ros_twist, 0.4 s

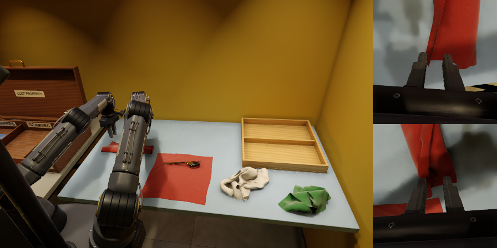R 609 -75 867, -14 3 -99, 98 -16 -14, 22. L 642 122 851, -8 1 -100, -98 20 8, 22. Base. Camera -357 -533 1634, 81 18 -56, 17 -98 -7

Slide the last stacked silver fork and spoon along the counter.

right_twist: {linear: {x: -0.052, y: -0.083, z: 0.045}, angular: {x: -0.02, y: -0.22, z: 0.23}}
right_gripper: {position: 0.022}
left_twist: {linear: {x: -0.087, y: -0.005, z: 0.055}, angular: {x: -0.01, y: -0.14, z: 0.23}}
left_gripper: {position: 0.022}
cmd_vel: {linear: {x: 0.000, y: 0.000}, angular: {z: 0.000}}
